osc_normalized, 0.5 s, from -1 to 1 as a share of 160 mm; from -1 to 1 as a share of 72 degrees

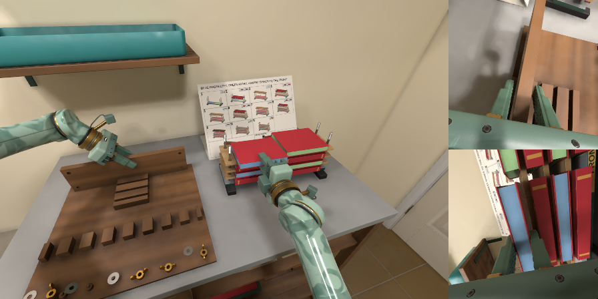R 610 53 141, 85 52 -7, -5 -4 -100, 22. L 536 476 90, 37 -52 -77, -82 -58 -1, 31. Base. Head 18 37. Camera 159 27 512, 76 24 -60, 31 -95 0

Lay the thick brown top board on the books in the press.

[-0.001, -0.001, 0.002, 0.000, -0.002, 0.007, -0.01, 0.004, 0.002, 0.001, 0.000, 0.000, 0.000, 1.00, 0.000, 0.000, 0.000, 0.000, 0.000]
